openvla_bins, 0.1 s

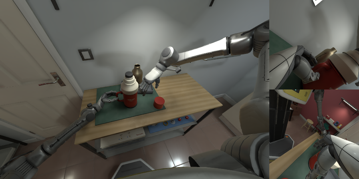R 104 5 591, 0 70 71, -87 35 -34, 97, tips 9 -5 134, 25 107 136, 6 108 136, -11 108 131. L -141 50 696, 98 -14 14, 20 70 -68, 30, tips 15 -28 134, 25 -73 135, 7 -74 135, -12 -74 131. Base. Head -11 46. Camera 1498, 0 -70 -72

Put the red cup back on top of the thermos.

140 136 141 128 128 128 238 128 128 128 128 128 128 128 128 128 128 128 128 128 128 128 128 128 128 73 128 128 128 128 128 128 128 128 128 128 128 128 128 128 128 128 128
